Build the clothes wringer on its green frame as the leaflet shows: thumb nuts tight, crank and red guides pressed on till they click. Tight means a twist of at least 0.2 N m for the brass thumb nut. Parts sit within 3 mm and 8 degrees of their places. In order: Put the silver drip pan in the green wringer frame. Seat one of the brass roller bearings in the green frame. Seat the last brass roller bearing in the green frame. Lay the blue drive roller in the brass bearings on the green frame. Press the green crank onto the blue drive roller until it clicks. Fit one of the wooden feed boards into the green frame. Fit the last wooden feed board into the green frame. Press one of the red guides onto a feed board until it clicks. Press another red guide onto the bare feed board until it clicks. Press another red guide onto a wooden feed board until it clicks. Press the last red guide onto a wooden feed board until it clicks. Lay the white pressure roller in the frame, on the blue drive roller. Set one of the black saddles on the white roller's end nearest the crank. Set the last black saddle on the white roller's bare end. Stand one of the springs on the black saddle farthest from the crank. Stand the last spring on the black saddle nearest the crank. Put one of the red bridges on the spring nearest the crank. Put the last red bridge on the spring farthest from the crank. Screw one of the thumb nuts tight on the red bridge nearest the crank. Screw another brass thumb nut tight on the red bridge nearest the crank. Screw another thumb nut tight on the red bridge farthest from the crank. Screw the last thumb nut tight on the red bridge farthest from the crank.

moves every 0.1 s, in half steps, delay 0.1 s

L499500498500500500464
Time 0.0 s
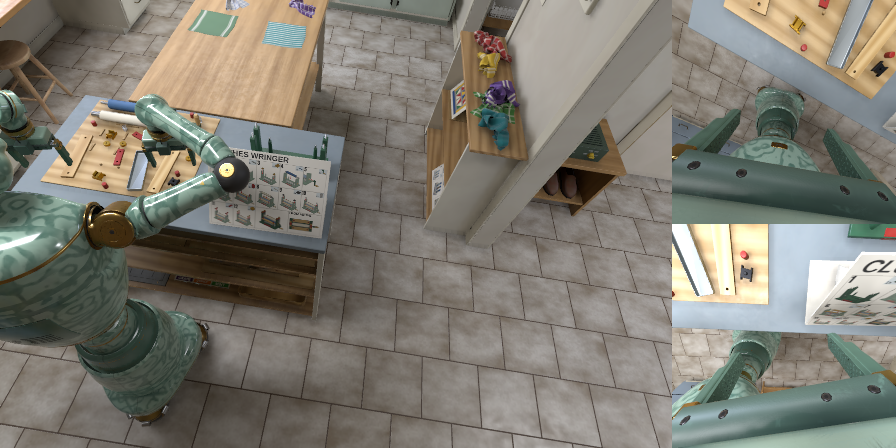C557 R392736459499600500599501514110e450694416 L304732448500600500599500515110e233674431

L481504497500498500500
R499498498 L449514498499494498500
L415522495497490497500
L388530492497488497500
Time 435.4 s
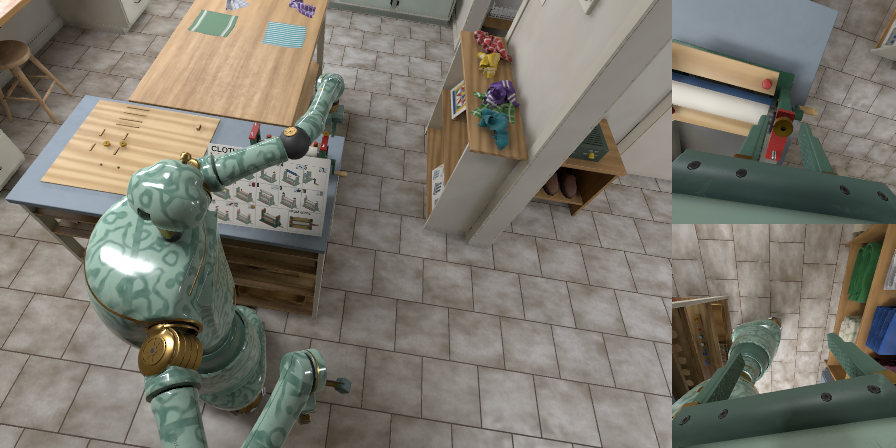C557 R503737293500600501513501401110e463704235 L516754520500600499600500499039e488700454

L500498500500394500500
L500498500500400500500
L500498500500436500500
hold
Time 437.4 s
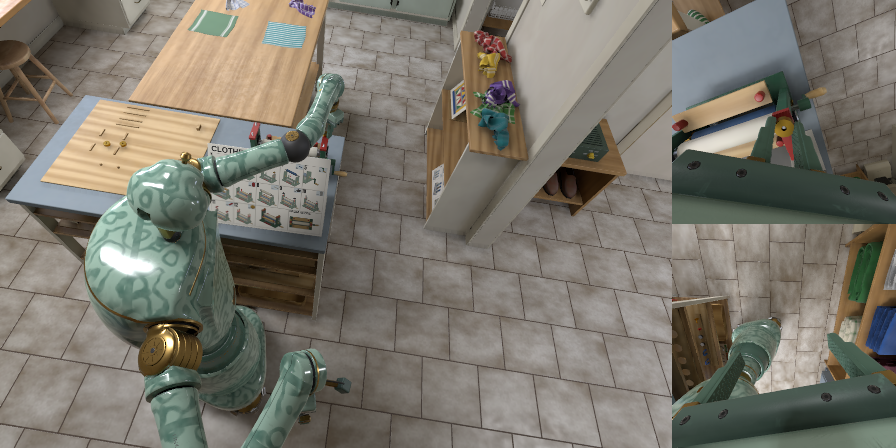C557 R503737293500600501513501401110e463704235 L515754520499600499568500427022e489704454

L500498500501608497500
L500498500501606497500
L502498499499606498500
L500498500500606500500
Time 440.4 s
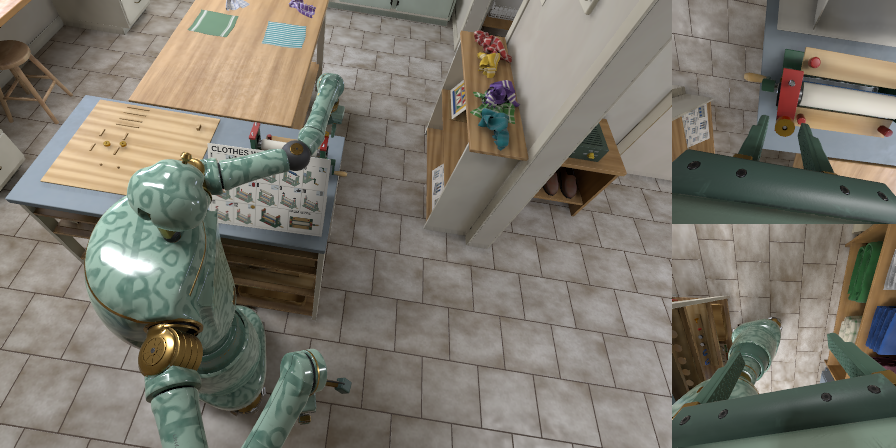C557 R503737293500600501513501401110e463704235 L515754520500600499400500503039e489713455

L498500501501394502500
L498498501501394502500
L500498500500392500500
L499500498500392500500
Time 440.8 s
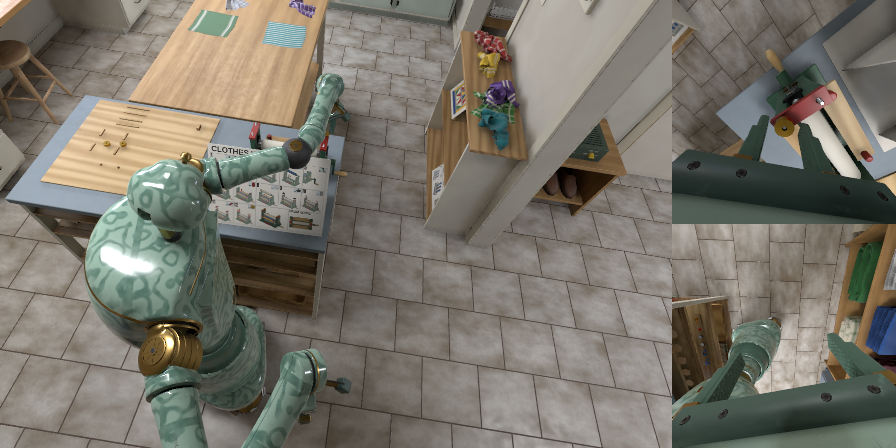C557 R503737293500600501513501401110e463704235 L515755520500600499428499431039e489710454

L499500498500394500500
L498500501500394500500
L498498501500394500500
L498498501499394503500
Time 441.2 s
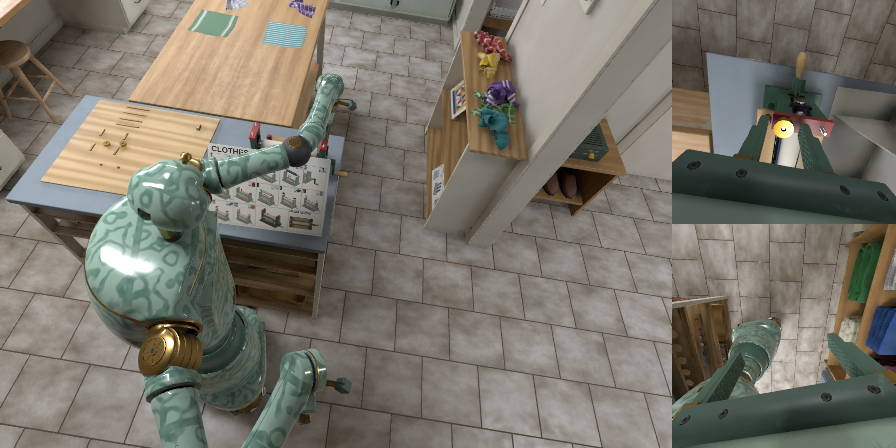C557 R503737293500600501513501401110e463704235 L515755520500600499488499401039e489708454

L500498500499394503500
L500500500500394500500
L499500498500394500500
L497498499500394500500
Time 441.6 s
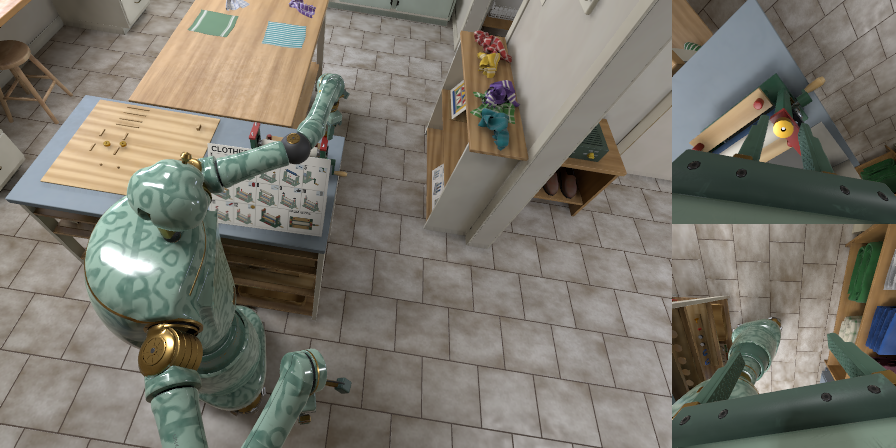C557 R503737293500600501513501401110e463704235 L516755520499600499561500421039e489705454

L500498500500394500500
L500500500501394502500
L500500500501392502500
L498498501500392500500
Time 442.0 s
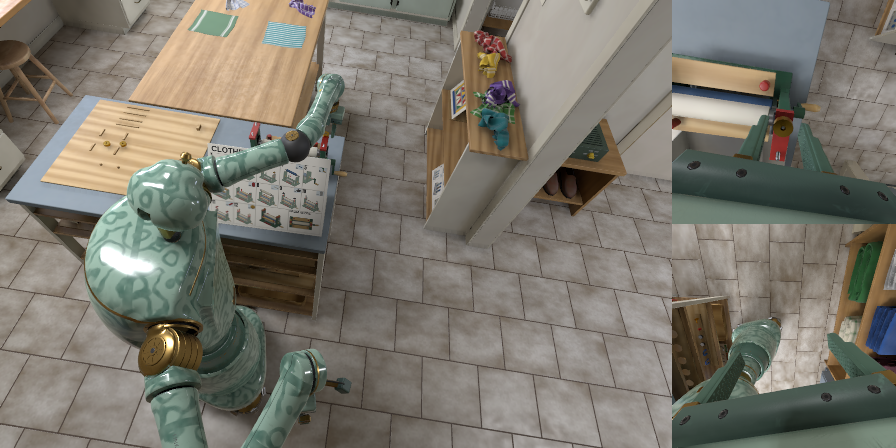C557 R503737293500600501513501401110e463704235 L516755520499600499600501498039e489703454

L498498501500394500500
L500498500500394500500
L500498500501402502500
L500500500501438502500
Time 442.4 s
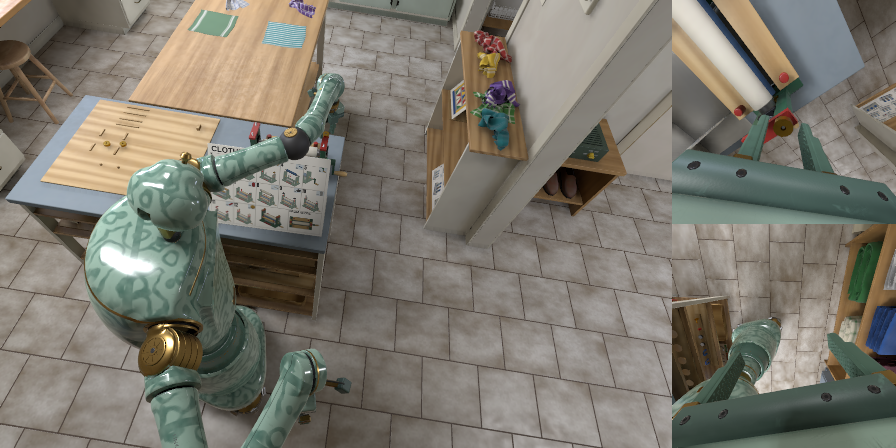C557 R503737293500600501513501401110e463704235 L516754520499600499574501567039e488701454

L500500500500476500500
hold
L497498499
hold
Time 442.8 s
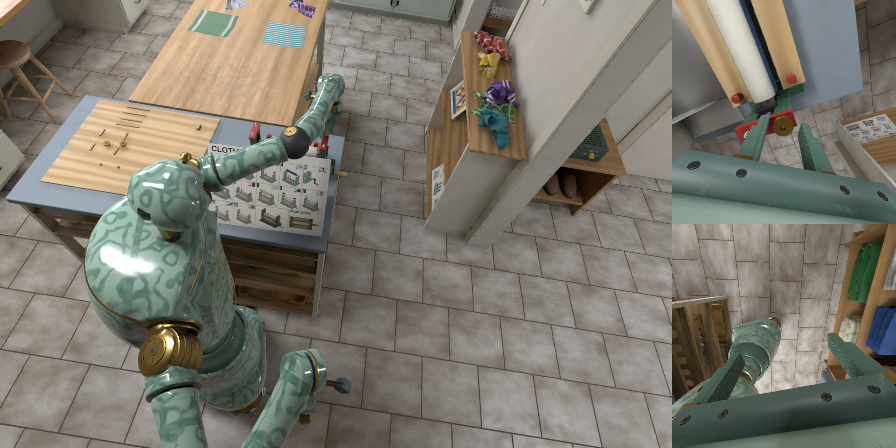C557 R503737293500600501513501401110e463704235 L516754520499600499566502575039e488700454

hold
L500500500500508500460
L500500500500544500500
L501498502502582499500
